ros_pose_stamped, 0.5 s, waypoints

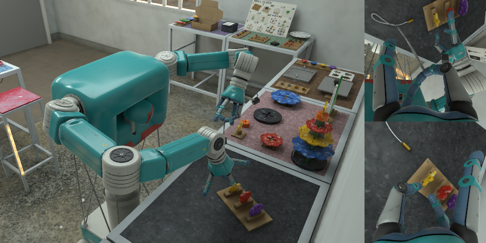R 510 5 89, 20 36 -91, 88 -48 0, 23, tips 0 -18 123, 93 0 111, 0 18 123, -93 0 111. L 427 114 241, -3 -52 -85, 100 -6 0, 0, tips 0 4 113, 76 0 122, 0 -6 113, -75 0 122. Base. Camera 796 -757 817, -45 72 -53, 84 55 3
right_pose: {position: {x: 0.5098, y: 0.0054, z: 0.0886}, orientation: {x: -0.841, y: -0.498, z: -0.181, w: 0.107}}
right_gripper: {position: 0.0226}
right_thumb: {thumb_x: 0.0000, thumb_y: -0.0181, thumb_z: 0.1230}
right_index: {index_x: 0.0934, index_y: 0.0000, index_z: 0.1110}
right_middle: {middle_x: 0.0000, middle_y: 0.0179, middle_z: 0.1233}
right_ring: {ring_x: -0.0935, ring_y: 0.0000, ring_z: 0.1110}
left_pose: {position: {x: 0.4272, y: 0.1141, z: 0.2411}, orientation: {x: 0.700, y: 0.661, z: -0.199, w: 0.184}}
left_gripper: {position: 0.0000}
left_thumb: {thumb_x: 0.0000, thumb_y: 0.0044, thumb_z: 0.1128}
left_index: {index_x: 0.0757, index_y: 0.0000, index_z: 0.1220}
left_middle: {middle_x: 0.0000, middle_y: -0.0056, middle_z: 0.1128}
left_ring: {ring_x: -0.0753, ring_y: 0.0000, ring_z: 0.1218}
base: {forward: 0.0000, left: 0.0000, turn_left: 0.000}

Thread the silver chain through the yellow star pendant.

right_pose: {position: {x: 0.5099, y: 0.0062, z: 0.0811}, orientation: {x: -0.841, y: -0.498, z: -0.182, w: 0.107}}
right_gripper: {position: 0.0231}
right_thumb: {thumb_x: 0.0000, thumb_y: -0.0180, thumb_z: 0.1229}
right_index: {index_x: 0.0966, index_y: 0.0000, index_z: 0.1079}
right_middle: {middle_x: 0.0000, middle_y: 0.0183, middle_z: 0.1237}
right_ring: {ring_x: -0.0966, ring_y: 0.0000, ring_z: 0.1079}
left_pose: {position: {x: 0.4338, y: 0.1177, z: 0.2459}, orientation: {x: 0.699, y: 0.658, z: -0.204, w: 0.192}}
left_gripper: {position: 0.0005}
left_thumb: {thumb_x: 0.0000, thumb_y: -0.0032, thumb_z: 0.1062}
left_index: {index_x: 0.0756, index_y: 0.0000, index_z: 0.1220}
left_middle: {middle_x: 0.0000, middle_y: 0.0065, middle_z: 0.1037}
left_ring: {ring_x: -0.0758, ring_y: 0.0000, ring_z: 0.1214}
base: {forward: -0.0001, left: 0.0000, turn_left: 0.000}
